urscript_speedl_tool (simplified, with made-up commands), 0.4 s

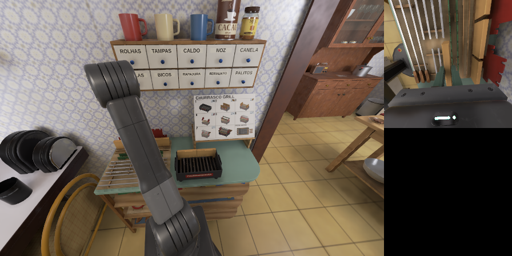R -311 562 597, 0 100 0, -9 0 100, 15. Base. Camera 749, 0 61 79, 100 0 0

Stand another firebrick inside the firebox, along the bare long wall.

speedl(in_tool([-0.213, -0.095, -0.030, 0.00, 0.00, 0.00]), a=5)
rq_move(254)
set_base([0.000, 0.000, 0.000])
